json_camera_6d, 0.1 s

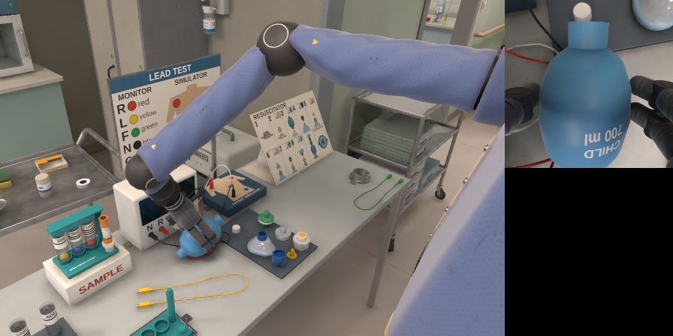R -150 199 1214, 34 58 74, 58 50 -65, 87, tips 0 -58 177, 15 50 178, -15 52 178. Base. Camera 862, 2 -86 -50
{"arm": {"position": [-0.150, 0.199, 1.214], "rotation": [0.746, -0.645, 0.168, 0.576, 0.496, -0.650], "gripper": 0.087, "thumb": [0.000, -0.058, 0.177], "index": [0.015, 0.050, 0.178], "middle": [-0.015, 0.052, 0.178]}, "base": [0.000, 0.000, 0.000]}

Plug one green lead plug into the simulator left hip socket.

{"arm": {"position": [-0.145, 0.188, 1.197], "rotation": [0.773, -0.610, 0.173, 0.557, 0.523, -0.646], "gripper": 0.070, "thumb": [0.000, -0.056, 0.177], "index": [0.015, 0.046, 0.178], "middle": [-0.015, 0.047, 0.178]}, "base": [0.000, 0.000, 0.000]}
